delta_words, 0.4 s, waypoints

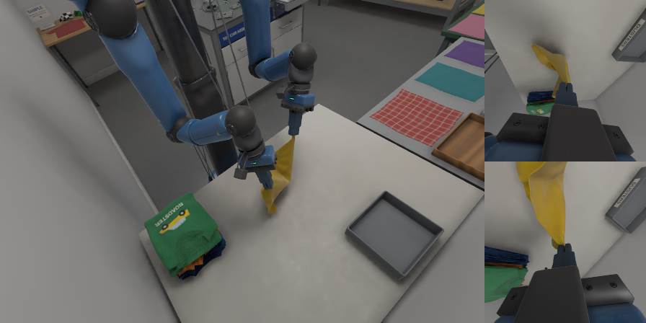R -19 591 375, 21 96 -20, 96 -24 -15, 2. L 79 567 551, -16 88 -44, 62 -26 -74, 1. Base. Camera 796, -13 78 61, 99 16 0

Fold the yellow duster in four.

R left 13 up 28 away 5 tipnear 2 cw 13 tipright 6 close 2 L right 22 up 19 away 3 tipnear 1 ccw 3 tipright 6 close 1 B500500500
